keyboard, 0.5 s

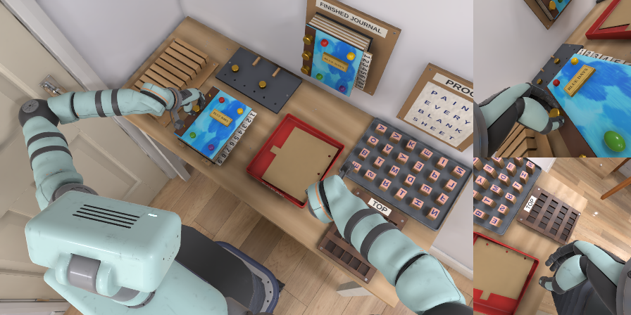R 73 866 227, -38 71 59, 39 71 -59, 20, tips 13 23 104, 20 56 105, 5 56 105. L -244 965 543, -1 100 -1, -65 -2 -76, 15, tips 15 -27 104, 20 -54 104, 4 -56 105. Base. Camera 1029, -12 92 36, 99 12 0

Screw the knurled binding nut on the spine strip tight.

L> d1 w1 e58 x15 thumb -3 6 5 index 1 -3 2 middle 1 -2 2
